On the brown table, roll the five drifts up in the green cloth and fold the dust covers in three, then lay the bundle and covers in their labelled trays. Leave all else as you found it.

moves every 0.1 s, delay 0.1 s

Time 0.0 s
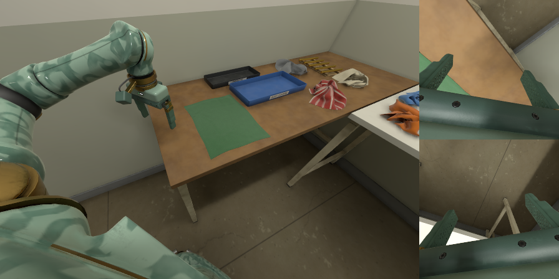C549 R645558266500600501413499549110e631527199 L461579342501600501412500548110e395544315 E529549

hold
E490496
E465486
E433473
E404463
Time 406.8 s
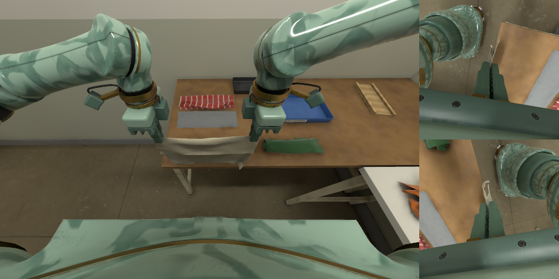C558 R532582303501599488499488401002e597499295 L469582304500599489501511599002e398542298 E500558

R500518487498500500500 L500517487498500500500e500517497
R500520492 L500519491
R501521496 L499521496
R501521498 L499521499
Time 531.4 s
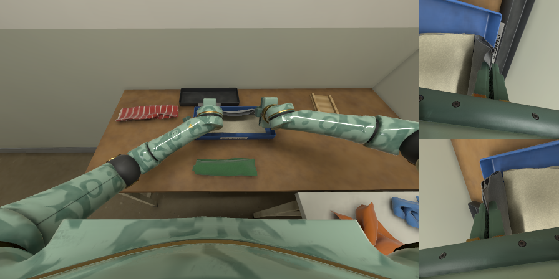C558 R559616366500564577500577436003e616560285 L504616364500564577500423564003e442595285 E500558

R500507488497500500500 L499507488497500500500
R499507489497500500500e502498499 L500507488497500500500
R499508488497500500500 L500508488497500500500
R500508488497500500500 L500508489497500500500
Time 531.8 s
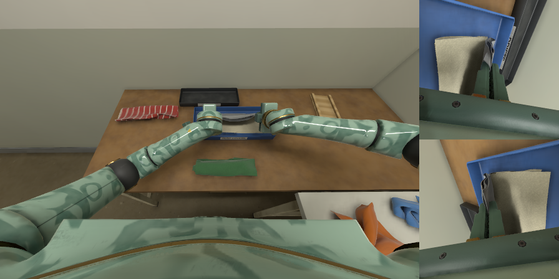C558 R558619361500567574500574433003e617561284 L504620359500567574500426567003e441596282 E500558

R500508489497500500500 L500508489497500500500
R500508491497500500500 L500508490
R500509492 L500508493498500500500
R500509494498500500500 L500509494498500500500
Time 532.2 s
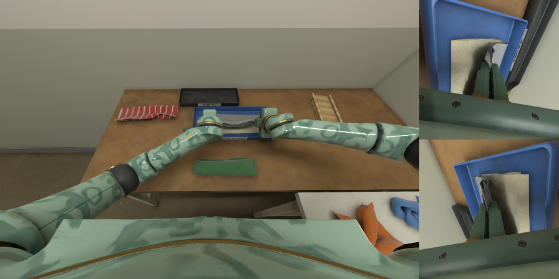C558 R558623356500570571500571430003e618561283 L504624355500570572500428570003e441599280 E500558

R500508496 L500509495498500500500
R500507497499500500500 L500508497
R500506497499500500500 L500506498499500500500
R500504498 L500504498
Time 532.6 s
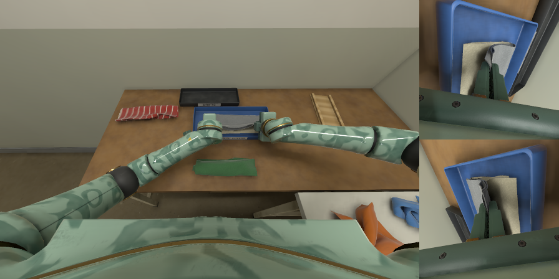C558 R558627354500571570500570429003e617563283 L504628353500571570500430571003e441599278 E500558

R500502499499500500500 L500502499499500500500
R500501499
hold
hold
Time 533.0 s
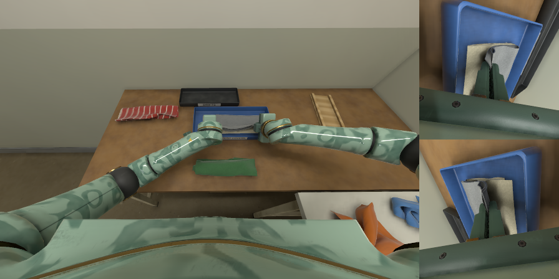C558 R559629354500572569500569428003e617563283 L504629352500572569500431572003e441600278 E500558

hold
R500500499 L500500499
R499500498501500500500 L499500498501500500500
R499501497 L499501497
R500501497502500500510 L499502496502500500510
R500501496502500500505 L499502496502500500504
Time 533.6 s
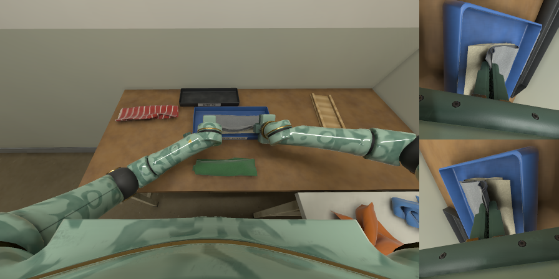C558 R558629353500571570500570429003e617564282 L504629352500571570500430571003e440600278 E500558

R500500496502500500510 L499501496502500500508
R502499497 L498500496
R503499497500500500500 L497498497
R506496496498500500500 L494496496499500500500
